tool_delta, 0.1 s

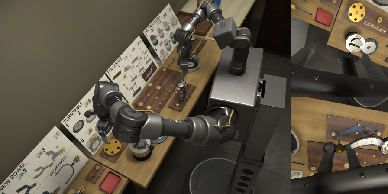R 117 1237 1272, 0 100 -1, -15 -1 -99, 30. L -282 1031 700, 0 100 0, 36 0 93, 110. Base. Camera 2261, -9 75 66, 99 12 0

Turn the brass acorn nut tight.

R500500495500500500500 L500500500 B500500500
